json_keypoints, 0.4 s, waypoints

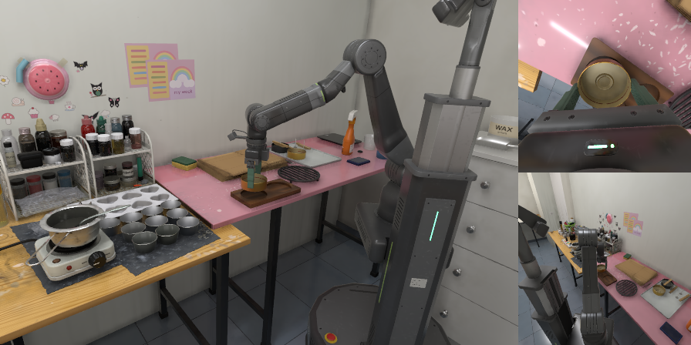R -5 534 854, 0 0 -100, 99 -14 0, 91. Base. Camera -1077 441 1292, 93 7 -36, 9 -99 5
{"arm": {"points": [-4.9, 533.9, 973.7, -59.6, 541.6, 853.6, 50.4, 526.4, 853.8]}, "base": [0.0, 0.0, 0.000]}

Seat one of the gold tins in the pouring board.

{"arm": {"points": [-5.3, 533.5, 957.4, -57.7, 538.8, 837.2, 47.7, 524.2, 837.7]}, "base": [0.1, 0.0, 0.000]}
